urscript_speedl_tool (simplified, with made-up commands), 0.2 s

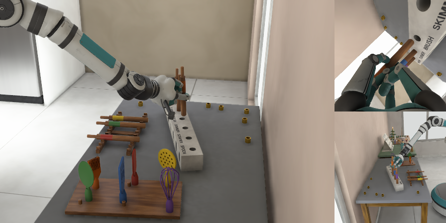R 51 520 1317, 64 37 67, -70 -7 71, 17, tips 0 -16 146, -20 7 92, 9 15 151, -9 14 150, 13 7 123. Base. Camera 669, 0 41 91, 100 0 0

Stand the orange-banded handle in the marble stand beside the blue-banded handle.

speedl(in_tool([0.019, 0.004, 0.008, 0.01, 0.13, 0.01]), a=5)
rq_move(252)
set_thumb([0.000, 0.000, 0.000])
set_index([0.000, 0.000, 0.000])
set_middle([0.000, 0.000, 0.000])
set_ring([0.000, 0.000, 0.000])
set_little([0.000, 0.000, 0.000])
set_base([0.000, 0.000, 0.00])
